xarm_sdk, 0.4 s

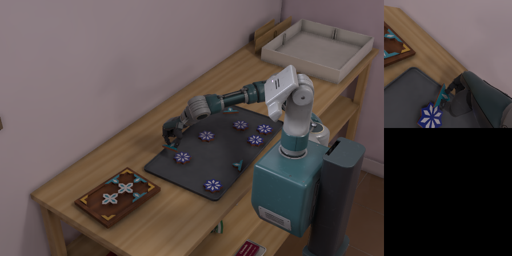R 602 -143 903, 2 -1 -100, 100 9 2, 7, tips 16 33 124, 16 63 125, 7 45 63, -10 43 56, -22 42 51. Base. Camera -396 1088 2091, 48 -66 -58, -81 -59 0
arm.set_servo_cartesian([602.4, -142.7, 902.6, 179.0, 0.4, 95.2])
arm.set_gripper_position(58)
arm.move_thumb(16.1, 32.5, 124.1)
arm.move_index(15.9, 63.1, 125.1)
arm.move_middle(6.7, 45.0, 63.0)
arm.move_ring(-10.3, 42.9, 55.9)
arm.move_little(-21.7, 41.5, 50.9)
base.move(0.0, 0.0, 0.0)

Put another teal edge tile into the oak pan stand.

arm.set_servo_cartesian([606.6, -19.6, 902.8, 178.6, 0.4, 92.0])
arm.set_gripper_position(0)
arm.move_thumb(17.3, 42.4, 121.2)
arm.move_index(17.2, 53.1, 122.3)
arm.move_middle(6.6, 44.5, 63.6)
arm.move_ring(-10.1, 42.4, 56.0)
arm.move_little(-21.1, 40.7, 51.7)
